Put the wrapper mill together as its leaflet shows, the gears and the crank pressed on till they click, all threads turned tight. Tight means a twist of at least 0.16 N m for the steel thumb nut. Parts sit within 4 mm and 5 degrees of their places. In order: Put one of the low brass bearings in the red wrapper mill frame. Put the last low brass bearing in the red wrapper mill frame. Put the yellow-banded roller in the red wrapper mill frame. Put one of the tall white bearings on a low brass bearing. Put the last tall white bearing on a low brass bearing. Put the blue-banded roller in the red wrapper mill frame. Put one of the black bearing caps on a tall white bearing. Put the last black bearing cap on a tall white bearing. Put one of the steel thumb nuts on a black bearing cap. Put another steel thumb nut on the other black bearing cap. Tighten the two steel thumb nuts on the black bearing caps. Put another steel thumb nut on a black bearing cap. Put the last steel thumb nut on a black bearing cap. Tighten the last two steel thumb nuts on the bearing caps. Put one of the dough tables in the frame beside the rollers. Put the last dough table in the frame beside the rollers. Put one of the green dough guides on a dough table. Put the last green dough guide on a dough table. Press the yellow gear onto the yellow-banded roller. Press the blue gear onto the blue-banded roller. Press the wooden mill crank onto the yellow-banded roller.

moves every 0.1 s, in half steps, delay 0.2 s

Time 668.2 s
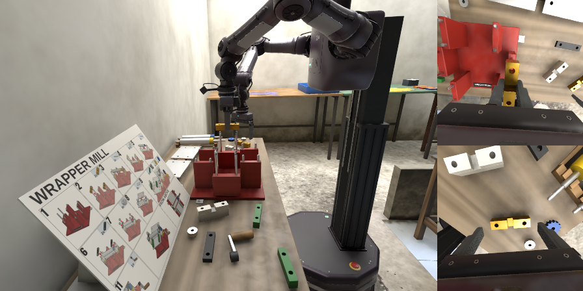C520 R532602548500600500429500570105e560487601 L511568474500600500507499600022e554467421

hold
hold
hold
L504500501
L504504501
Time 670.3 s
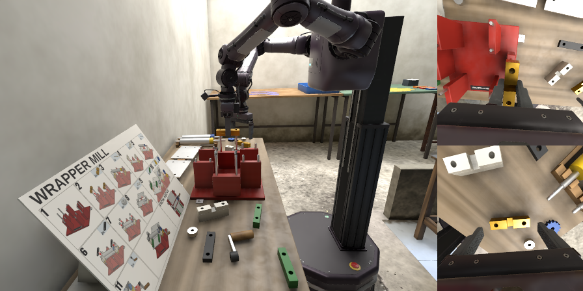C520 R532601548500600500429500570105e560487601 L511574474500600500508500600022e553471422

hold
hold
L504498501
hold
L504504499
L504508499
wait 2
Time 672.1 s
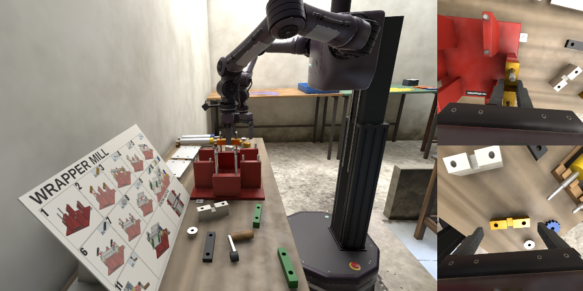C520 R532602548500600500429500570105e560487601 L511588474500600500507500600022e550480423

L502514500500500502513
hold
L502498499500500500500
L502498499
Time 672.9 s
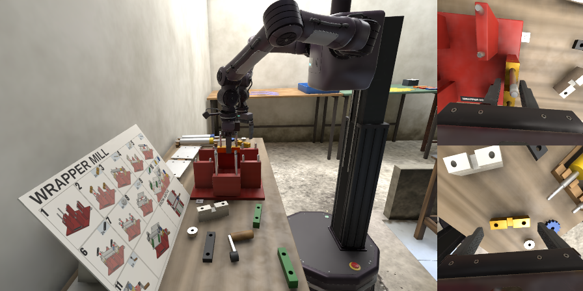C520 R532601548500600500429500570105e560487601 L511592474499600500507500600035e549483423

R504514501e500522502
R506530501e500540502
R505538503e499538498
R502538500
R502532499
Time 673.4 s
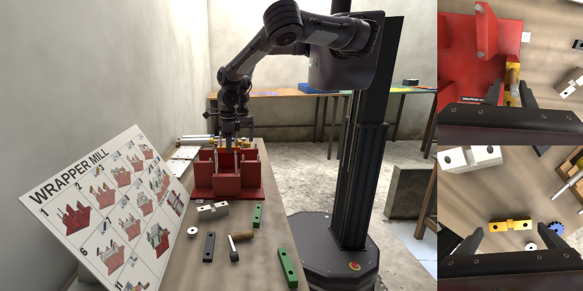C520 R532608549500600500429501571105e560492602 L511592474499600500508500600035e549483423

R502522500e499526496
R502510500
R502502500
hold
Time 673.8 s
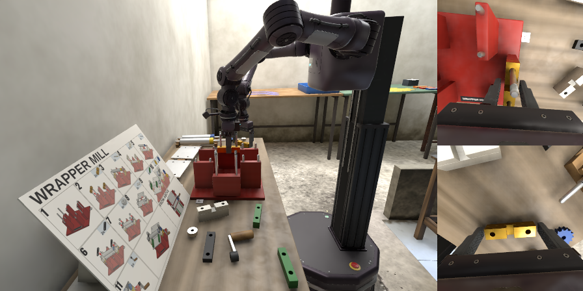C520 R532613549500600500429501570105e559497601 L511592474499600500507500600035e549483423

R502500500502502500474
hold
R502498500
hold
hold
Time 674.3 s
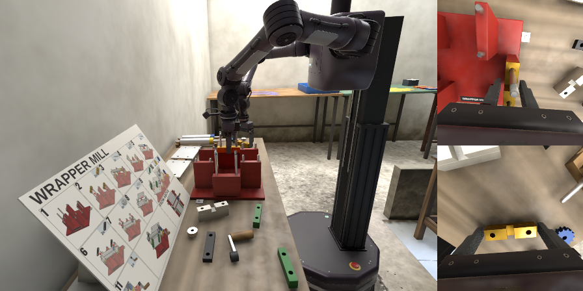C520 R532613549500600500430500571105e559497601 L511592474499600500507500600035e549483423

hold
hold
hold
R502480500 L502480500
R503458497500498500500 L502458500
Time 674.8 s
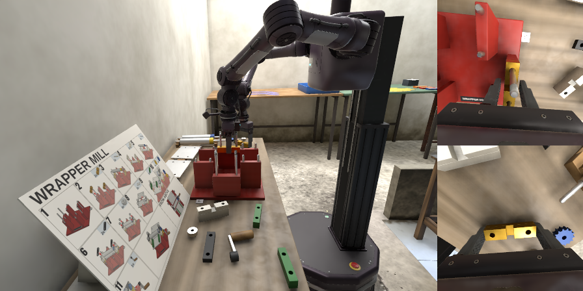C520 R532613549500600500430500571092e559497601 L511592474499600500508500600035e549483423

R509444482498492501500 L504432501
R515438465500486502500 L504416501
R523434444500478500500 L504412499e514454495
R527432426500470498500 L502418499
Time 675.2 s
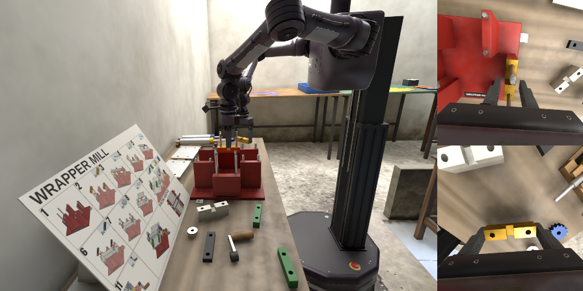C520 R533604546500600500427500568092e560492602 L511581475499600500508500600035e552476420

R531430419500466500500e480462449 L500438498
R532428417500466500500e481460444 L502460499
R531428419500466500500e484462440 L502480500
R531430419500466500500e487464437
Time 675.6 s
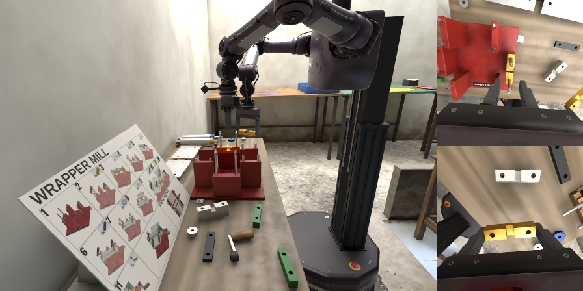C520 R540587528500600500412500547092e556483591 L511565474499600500508500600035e555469419

R533430420500466500500e491462438
R533430422500468500500e496462437
R529436429498470500500e500464442
R524446438498474500500e505460448
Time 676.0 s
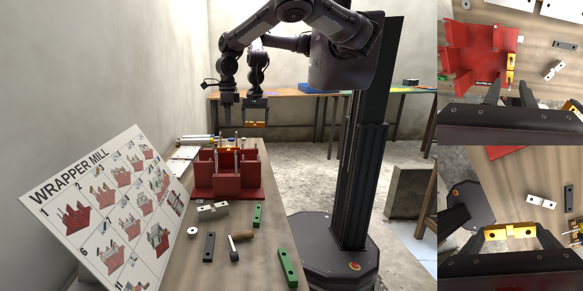C520 R546574512500600500403500525092e554475578 L511564474499600500507500600035e555469419

R517460457500482500500e509458457
R513474474500490500500e507474473
R507486489e504486491
R502494500498498500500e502494499
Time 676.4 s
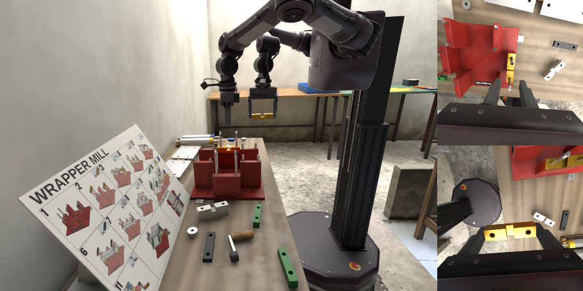C520 R551563499500600500400500508092e555467568 L511564474499600500507500600035e555469419

Re500502502
hold
L504498501
B502505500
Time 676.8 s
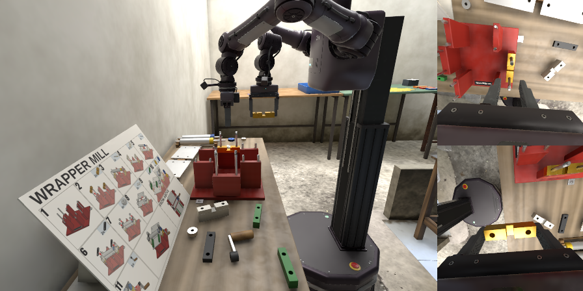C520 R550563499501600499400501507092e555466568 L511564474499600500508500600035e555469419

R504496501 B506513500
B511522500
R498498493502500500500 B515530500
B518538500
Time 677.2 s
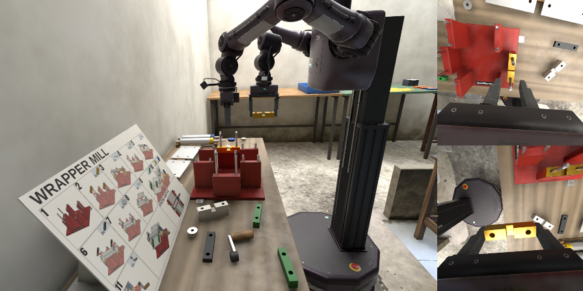C520 R548563495500600499400500507092e552466563 L509564470499600500508500600035e552469414

B521545500
B523550500
B525554499
B527556499
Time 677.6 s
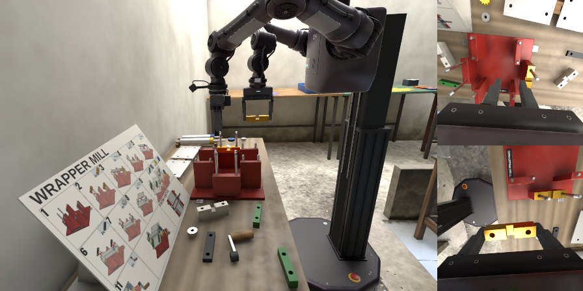C520 R537563476500600500400500507092e542466544 L498564451499600500508500600035e541469396

B527557500
B527557500
B526555500
B524552500
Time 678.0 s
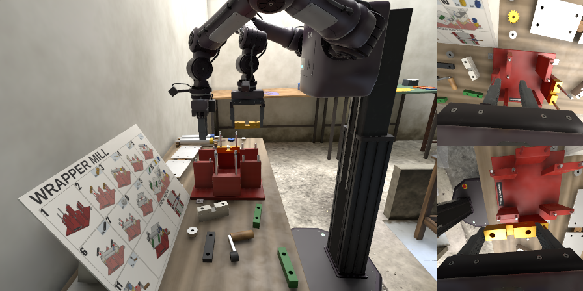C520 R525563454500600500400500507092e528466520 L486564430500600500508500600035e527469372

B522547500
B520541499
B516534499
B512527500
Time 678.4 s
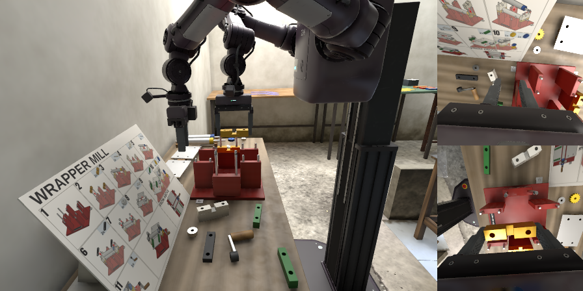C520 R511563430500600500400500507092e517466500 L472564406499600500508500600035e516468351

B508518500
B504509500
hold
hold
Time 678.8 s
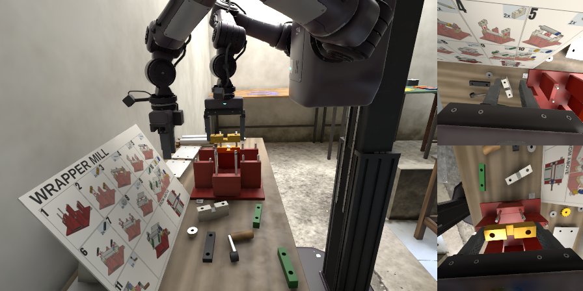C520 R507563422500600500400500507092e512466492 L467564398500600500508500600035e511468343

hold
hold
hold
hold
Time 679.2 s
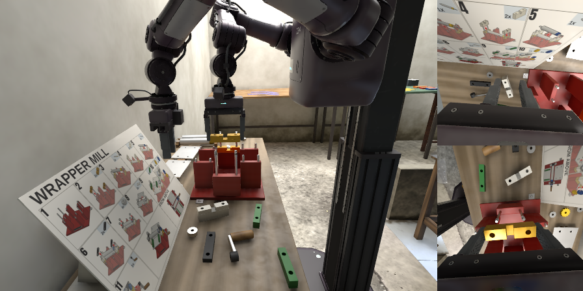C520 R507563423500600500400500507092e512466492 L468564399499600500508500600035e511469343

hold
hold
hold
hold
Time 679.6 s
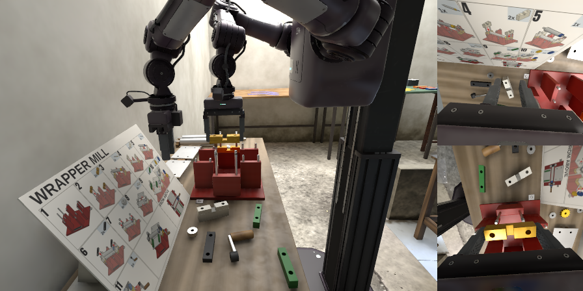C520 R507563423500600500400500507092e512466492 L468564398499600500508500600035e511469343

R502504499
R503514497
R502520499
R502518500
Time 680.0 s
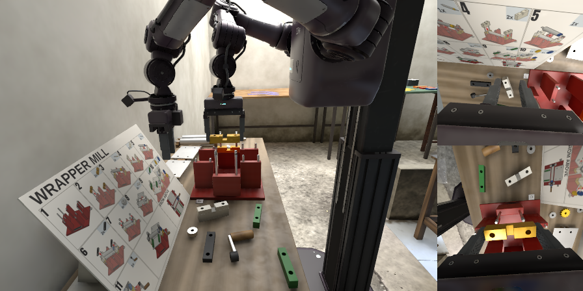C520 R507565422500600500400500507092e512467491 L468564398499600500508500600035e511469343

R501510502
hold
hold
R504496501
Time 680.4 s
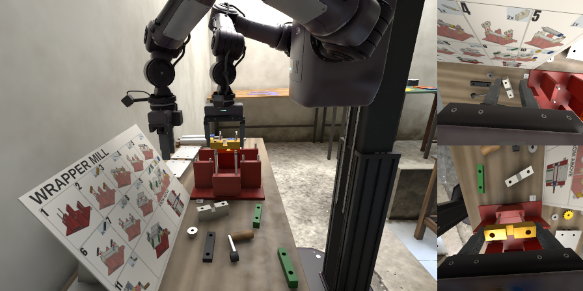C520 R507568422500600500400500507092e511469490 L468564398499600500508500600035e511469343

R504498501
R503502503502502500500
R503506503
R503508503
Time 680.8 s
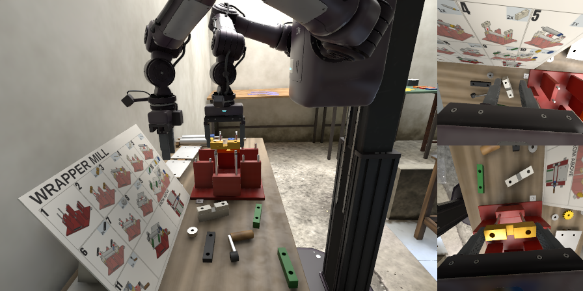C520 R507568422500600501400500508092e511469490 L468564398499600500508500600035e511469343

R503508503
R501508502
R502508500
R504508501
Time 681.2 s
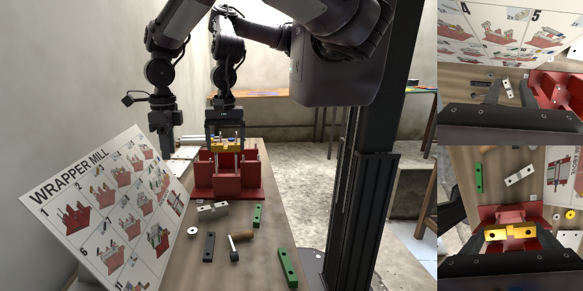C520 R507571422500600501400500508092e511471489 L468564398499600500508500600035e511469343

R504508501
R502508500
R501508502
R503508503
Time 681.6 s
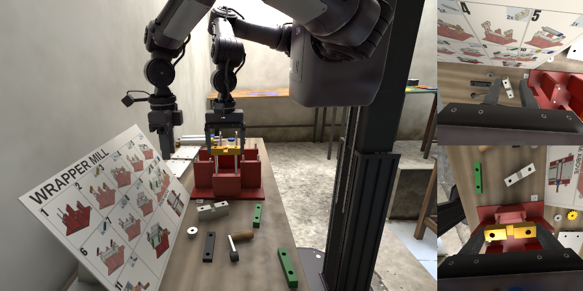C520 R507573422500600501400500508092e510472488 L468564398499600500508500600035e511469343

R503506503
R502502500
R502498500
hold
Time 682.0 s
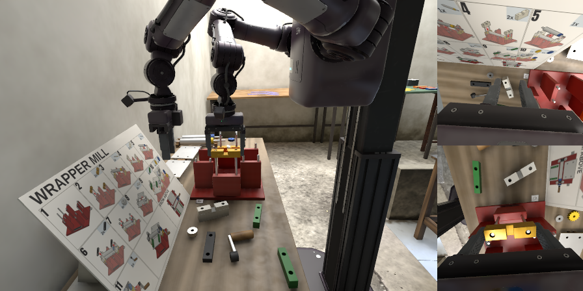C520 R507575422500600501400500508092e510473488 L468564398499600500508500600035e511469343

hold
hold
R501514502
R501534502
R501546502e495524486
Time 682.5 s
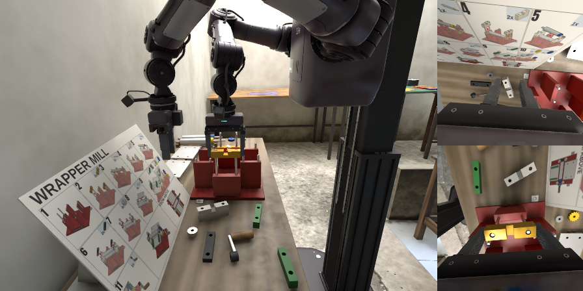C520 R507577422500600501400500508092e510474488 L468564398499600500508500600035e511469343

R503548503
R501542502
R501536502
R501526502
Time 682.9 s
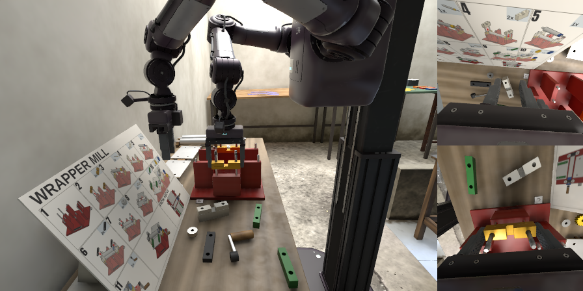C520 R507587422500600501400500508092e509480486 L468564398499600500508500600035e511468343

R504514501500500502513
R503506503
hold
R501500502
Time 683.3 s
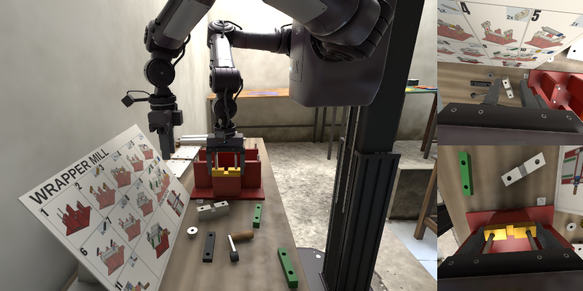C520 R507591422500600501400500508092e508483485 L468564398499600500508500600035e511468343

hold
hold
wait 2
R504476501
R504452501
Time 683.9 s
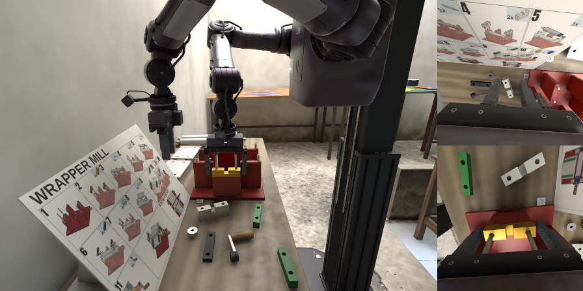C520 R507592422500600501400499508105e508483485 L468564398499600500508500600035e511468343

R501428502e507456512
R501412504e511448513
R500408508e513448522
R499418520500500498460e514452533
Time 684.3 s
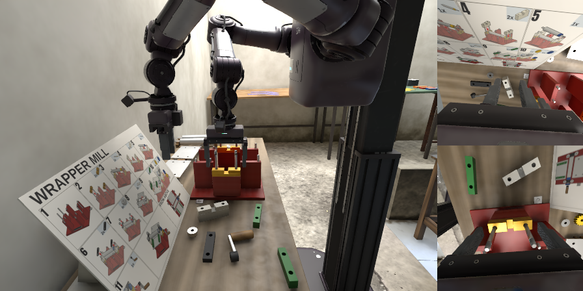C520 R507577422499600501400499508105e510474488 L468564398499600500508500600035e511468343

R492444547500500498460
R483472574500500500460
R476490601500500500460
R474498617500500500464
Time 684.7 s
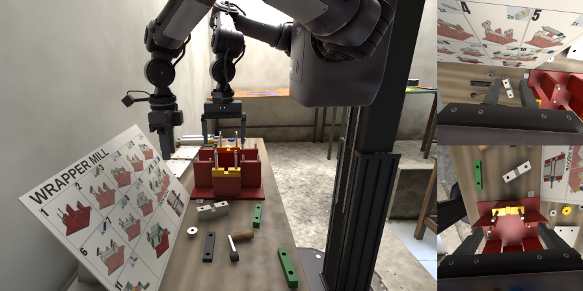C520 R505564432500600501400500508088e513466500 L468564398499600500508500600035e511469343

R475500620e535494598
R474498617500502500500e541494589
R475498613502510500500e543500583
R476498609502516500500e543506575
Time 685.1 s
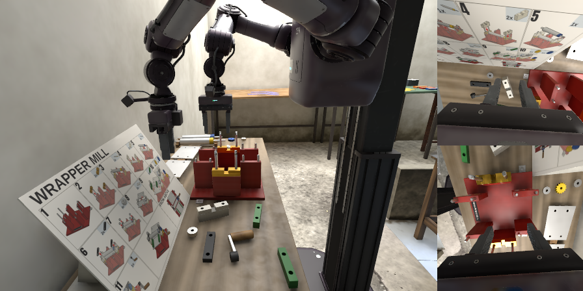C520 R499564455500600500400500508060e521465522 L468564398499600500508500600035e511469343

R481500590500522500500e537508557
R484502572500528500500
R484506572502534500500
R481514584502542500500
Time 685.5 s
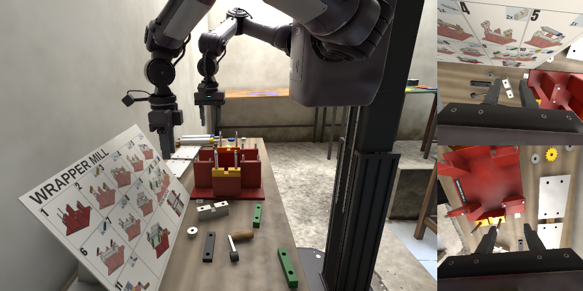C520 R493564478500600500403500525052e530466536 L468564398499600500508500600035e511469343

R478528595500550500500
R477540606500554500500e531530539
R476546609500554500500e527528532
R476546609500554502500e524530527
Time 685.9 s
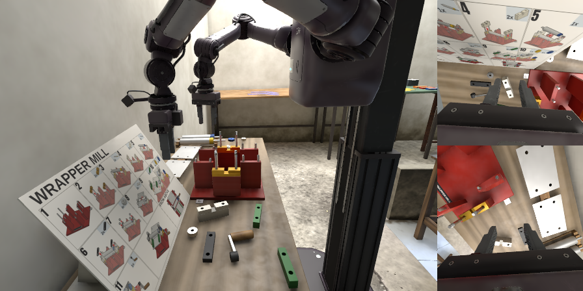C520 R489569496500600500416500554052e537472546 L468564398499600500508500600035e511469343

R475546607501556502500e520544526
R476546608502556500500e513548520
R476546608500556500500e507538512
R475546607500556502500e502536507
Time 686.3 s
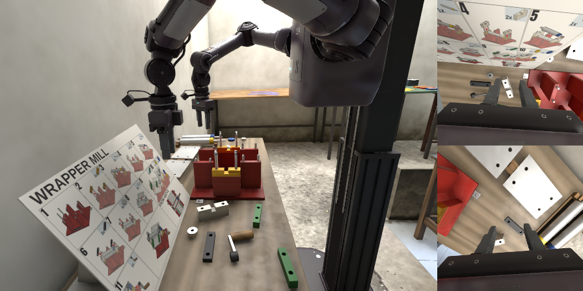C520 R483580521500600500446500584052e543481553 L468564398499600500508500600035e511469343

R476544603501554502500e494540500
R477542597502550500500
R482534578500542500500
R486528556500532502500
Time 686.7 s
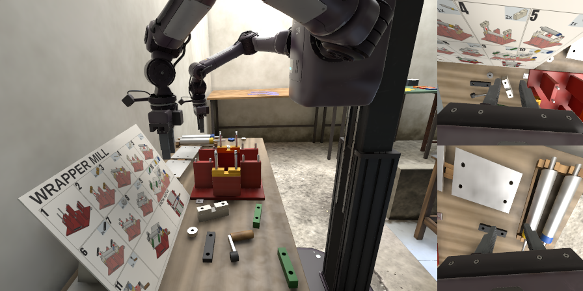C520 R477590545500600500485500599052e543488553 L468564399499600500508500600035e511468343

R492526531501518502500
R498526510502506500500
R500516500
hold
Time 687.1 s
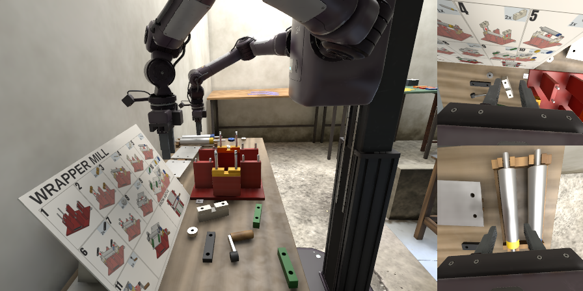C520 R474599556500600500506500600052e540493552 L468564399499600500508500600035e511468343

hold
hold
hold
hold
R501496496
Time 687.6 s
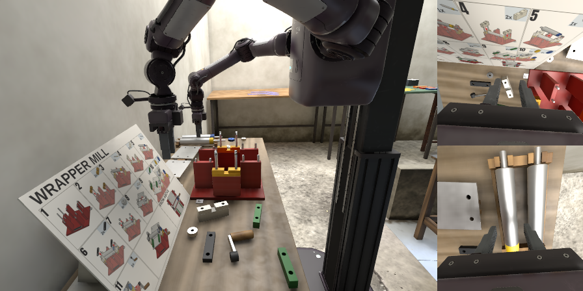C520 R474599556500600500506500600052e540493551 L468564399499600500508500600035e511468343

R501496494
hold
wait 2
R504512499
R506528500
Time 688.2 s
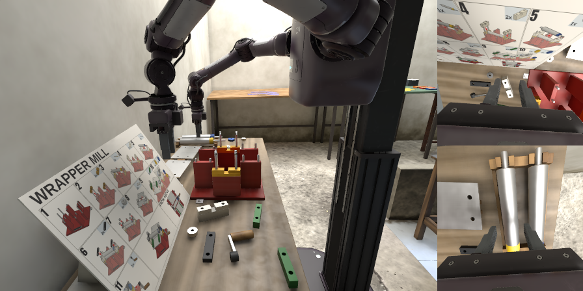C520 R474599556500600500506500600052e540493551 L468564399499600500508500600035e511468343

R506536500500500502500
R504538499
R502532499
R502520499
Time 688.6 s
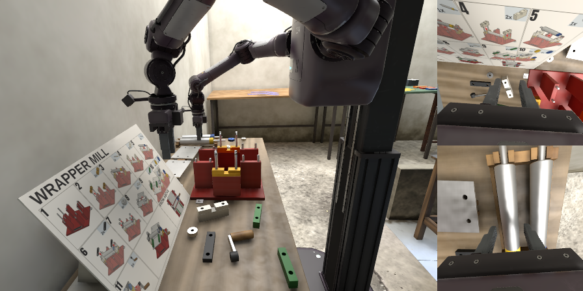C520 R475607556500600500506500600052e539497551 L468564399499600500508500600035e511468343

R503508497
hold
hold
R502498499500500500471
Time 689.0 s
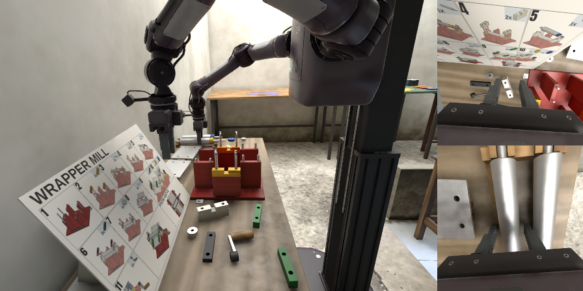C520 R475610556500600500506500600052e538499550 L468564399499600500508500600035e511468343

hold
hold
hold
hold
hold
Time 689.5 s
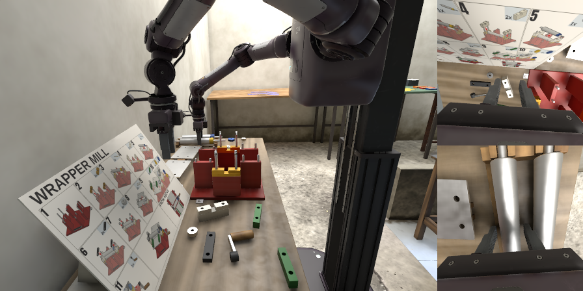C520 R475610556500600500506500600036e538499550 L468564399499600500508500600035e511468343

hold
hold
R502476499 L509506496500486500540
R503454495 L517514496500468500540
R505434481501494502500e511462513 L528524495500450500540
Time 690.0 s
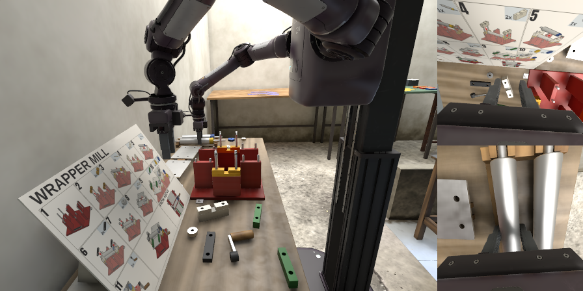C520 R475609556500600500506500600036e538498550 L468565399500600500504500600035e511469343

R514424462502486500500 L537532493502432500540
R523432436500474500500 L543540493502418500540
R529444412500464500500 L548544492500410500536e500534485
R534452401500458500500 L549546494500406500500e502532486
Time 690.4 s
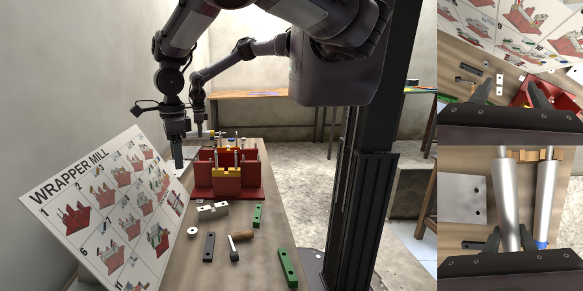C520 R479594545500600500491500600036e544490554 L477573398500600500448500585091e512475338

R534452399500456500500 L549546494500404500500e502538486
R535450397500456500500 L549546494500404500500e502540486
R533448395500456502500 L549546494500406500500e503538486
R535450395498456501500e485480488 L547544494502410500500e505536489
